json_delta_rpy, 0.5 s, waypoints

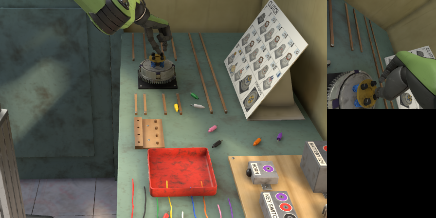R 383 -529 120, -19 -31 -93, 78 -63 5, 5, tips 14 32 125, 15 61 126, 6 43 72, -10 40 65. Base. Camera -1140 -619 814, 85 4 -53, 7 -100 3

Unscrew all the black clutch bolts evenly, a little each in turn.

{"arm": {"position": {"x": -18.3, "y": -4.8, "z": 0.8}, "rotation": {"roll": 12.1, "pitch": -9.7, "yaw": -60.3}, "grip": 0.07, "thumb": {"thumb_x": 1.1, "thumb_y": -0.8, "thumb_z": -0.5}, "index": {"index_x": -0.3, "index_y": 0.0, "index_z": 0.0}, "middle": {"middle_x": 0.0, "middle_y": 1.0, "middle_z": 2.0}, "ring": {"ring_x": 0.0, "ring_y": 0.1, "ring_z": 0.5}}, "base": {"forward": -0.1, "left": 0.0, "turn_left": 0.0}}
